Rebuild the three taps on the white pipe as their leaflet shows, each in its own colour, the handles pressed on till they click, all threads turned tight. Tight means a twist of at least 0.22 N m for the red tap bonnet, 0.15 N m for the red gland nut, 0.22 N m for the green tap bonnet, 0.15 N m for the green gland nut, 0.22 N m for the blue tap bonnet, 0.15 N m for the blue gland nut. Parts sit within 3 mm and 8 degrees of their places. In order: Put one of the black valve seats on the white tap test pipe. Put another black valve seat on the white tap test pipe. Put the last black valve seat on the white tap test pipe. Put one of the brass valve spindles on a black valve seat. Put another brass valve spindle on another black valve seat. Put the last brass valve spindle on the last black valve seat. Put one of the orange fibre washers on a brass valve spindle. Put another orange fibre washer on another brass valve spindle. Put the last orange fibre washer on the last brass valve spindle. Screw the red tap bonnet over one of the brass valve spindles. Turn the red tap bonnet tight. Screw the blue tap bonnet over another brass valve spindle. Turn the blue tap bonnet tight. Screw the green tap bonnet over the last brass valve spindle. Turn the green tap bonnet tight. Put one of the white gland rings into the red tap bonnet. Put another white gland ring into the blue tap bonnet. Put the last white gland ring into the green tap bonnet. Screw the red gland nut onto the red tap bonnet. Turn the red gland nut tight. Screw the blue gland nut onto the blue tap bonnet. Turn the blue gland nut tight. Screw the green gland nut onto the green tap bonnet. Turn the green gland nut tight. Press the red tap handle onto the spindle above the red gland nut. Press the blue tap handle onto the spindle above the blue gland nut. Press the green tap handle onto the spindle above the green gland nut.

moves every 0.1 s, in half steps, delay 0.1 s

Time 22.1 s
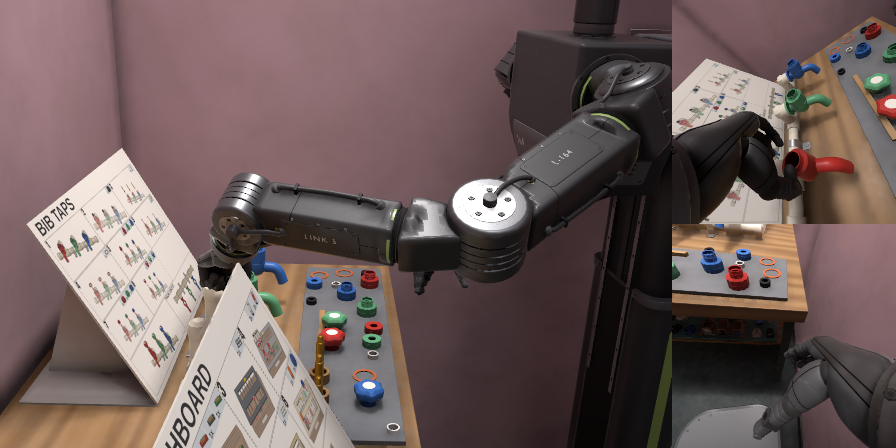C519 R560646582508584447412531536081t513490603i518589604m503590605r489590602l476588586e651587598 L468609481500600500543500410017t514481591i514440592m505463561r491466554l482467548e547565441

L502458502m500500501
L502474502
hold
hold
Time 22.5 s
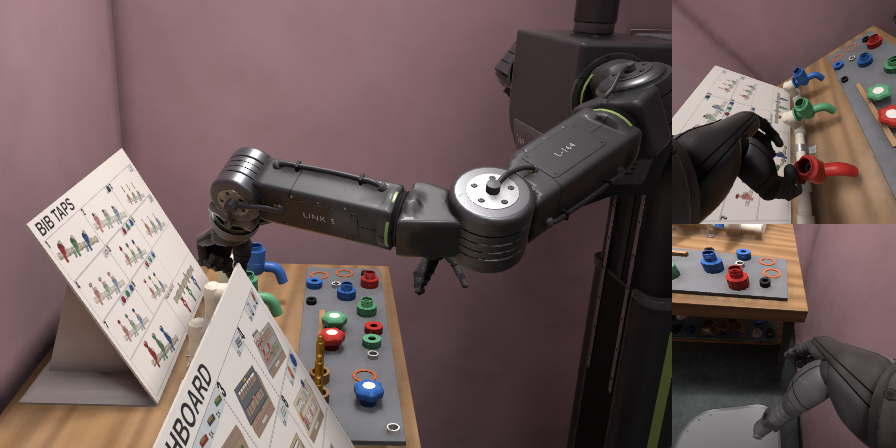C519 R560646582508584447412531536081t513490603i518589604m503590605r489590602l476588586e651587598 L468602481500600500543500410016t514481591i514440592m505463562r491466555l482467550e547561439

hold
hold
L509504516500506500500t500501500i500499500
L521510535500512500500
L538518566500524500500
